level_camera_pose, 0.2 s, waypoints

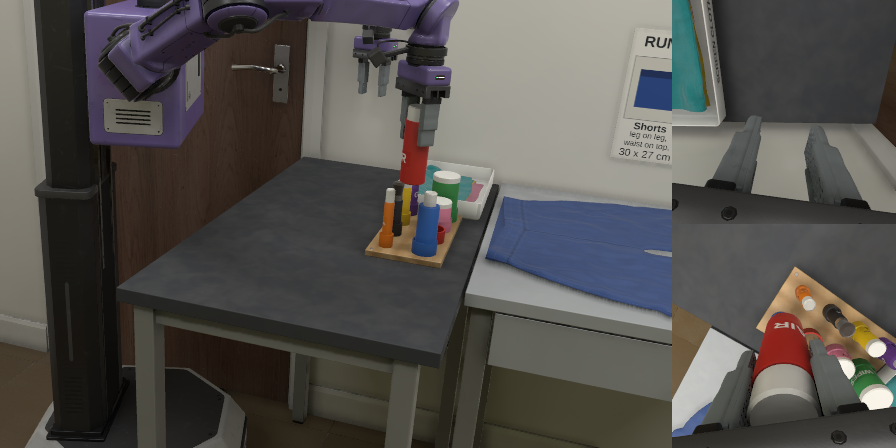R 159 288 1260, 0 100 0, -46 0 89, 45. L 108 305 1787, 0 100 0, -89 0 45, 40. Base. Camera 517, 2 34 94, 100 -7 0
R540572565500600500454500589045 L527576697500600500411500545040 B500500500

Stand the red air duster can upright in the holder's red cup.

R548572575500600500451500587042
